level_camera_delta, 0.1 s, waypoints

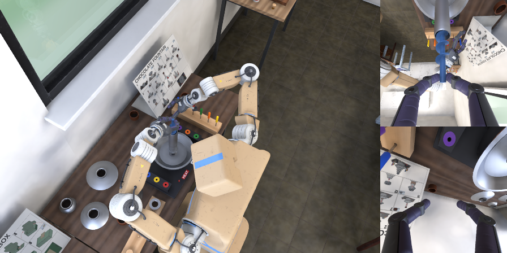R -41 1449 924, -64 77 5, -7 0 -100, 54, tips 0 -36 146, 0 35 146. L -17 1223 735, 40 58 71, -87 1 48, 7, tips 0 11 146, 0 -13 146. Base. Camera 1647, 4 87 50, 100 -5 0

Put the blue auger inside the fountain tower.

R500500500500500500501t500499500i500500500 L500559501497500502493t500492497i500512495 B501500500
